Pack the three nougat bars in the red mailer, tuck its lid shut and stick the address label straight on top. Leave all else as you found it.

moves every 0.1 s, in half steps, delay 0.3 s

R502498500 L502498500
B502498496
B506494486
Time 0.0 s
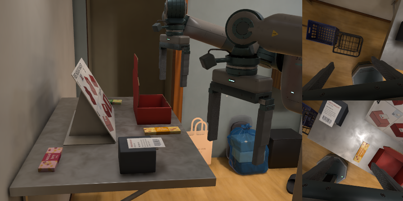C516 R521563532500600500450500587128e531509615 L546574408500600500450500587128e627518381

B512489473
B517483459
B523477447
B527472438
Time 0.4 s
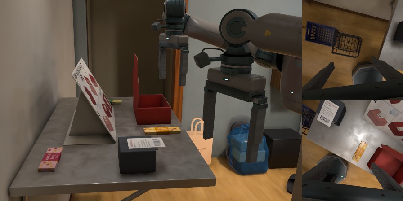C516 R520562536500600500453500588128e531509618 L542574411500600500452500588128e623518382

B529468430
B530466425
B531466423
B531466423
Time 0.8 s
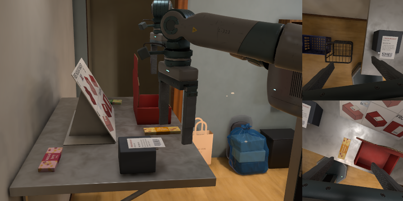C516 R508563564500600500467500594128e534509640 L511574438500600500467500594128e590518394

L504498498 B530468426
B528471432
B525474441
B520479452
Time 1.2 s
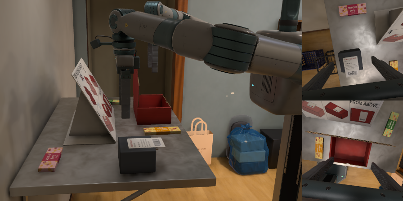C516 R502563607500600500489500599128e544509675 L476574483500600500489500599128e544518422

B515485464
B509491477
hold
hold
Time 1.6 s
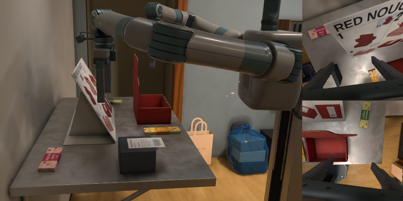C516 R503563638500600499505501600128e557509700 L458574520500600499505501600128e513518450

R502496500500500500460 B500500500
R493494524500500500460
R481496553500500500460
R461498580500498500474
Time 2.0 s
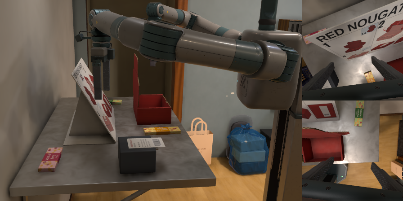C516 R505563642500600500508500600123e560509705 L456574525500600500508500600128e507518457

R445502595
R425514594500496500500
R409528583e473516488
R396544564502496502500e453514475
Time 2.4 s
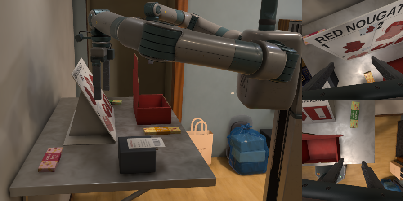C516 R501562651500600499508501600062e562510707 L456574526500600500508500600128e506518458

R389556546e438516464
R388564526e426522456
R387570508504498502500e417526445
R390574490502496502500e411528437
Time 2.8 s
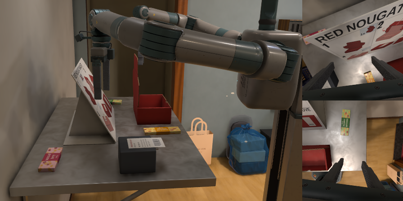C516 R485567664501600499506501600062e560513706 L456574526500600500508500600128e506518458

R393578474502496502500
R398580458
R405580445502498502500
R414578431502496504500
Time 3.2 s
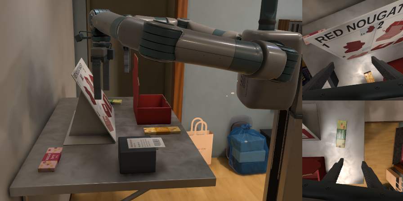C516 R467579666501600499504501600062e548517698 L456574526500600500508500600128e506518458

R426576420
R442564421
R460550430502498502500
R477528455
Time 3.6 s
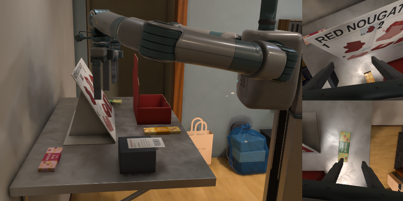C516 R451593658501600500502500600062e533523686 L455574526500600500508500600128e506518458

hold
hold
hold
hold
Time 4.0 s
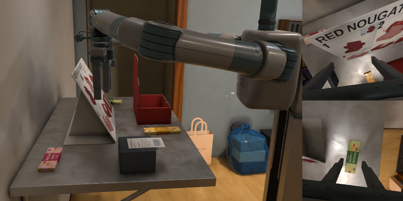C516 R444601648501600501501499600062e525528676 L456574525500600500508500600128e506518458

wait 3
R504496498
R506496498
hold
hold
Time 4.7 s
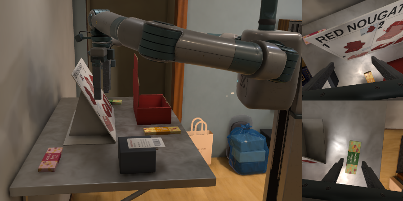C516 R444601647500600501501499600062e525529675 L456574525500600500508500600128e506518458

hold
R502520500
R504544502
R504566502500502500500
R504570502
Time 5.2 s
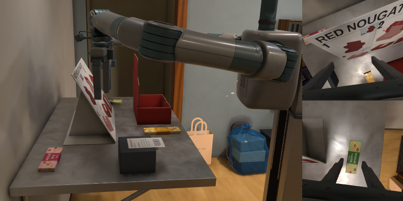C516 R444601647500600501501499600062e525528675 L456574525500600500508500600128e506518458

R502562500
R504552500
R502532498
hold
